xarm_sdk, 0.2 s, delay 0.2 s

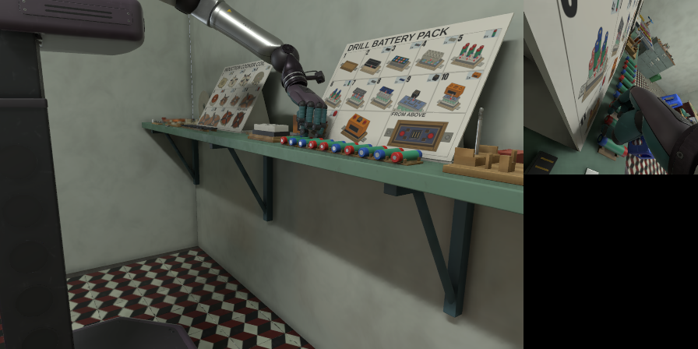R 522 -153 819, -9 -4 -100, -1 -100 4, 13, tips 15 27 124, 15 66 125, 6 44 74, -10 40 66, -21 39 59. Base. Camera -60 -867 907, 51 84 -19, 85 -52 0
arm.set_servo_cartesian([521.8, -153.5, 818.7, 177.5, 5.2, -0.7])
arm.set_gripper_position(113)
arm.move_thumb(15.2, 27.2, 124.0)
arm.move_index(15.1, 66.3, 125.5)
arm.move_middle(6.3, 43.5, 74.3)
arm.move_ring(-10.1, 40.0, 65.9)
arm.move_little(-21.5, 39.1, 59.3)
base.move(0.0, 0.0, 0.0)

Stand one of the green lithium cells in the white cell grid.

arm.set_servo_cartesian([522.0, -153.2, 817.7, 177.6, 5.1, -0.6])
arm.set_gripper_position(53)
arm.move_thumb(15.2, 31.2, 123.9)
arm.move_index(15.1, 61.3, 125.5)
arm.move_middle(6.2, 43.5, 73.5)
arm.move_ring(-10.1, 40.1, 66.3)
arm.move_little(-21.4, 39.2, 58.6)
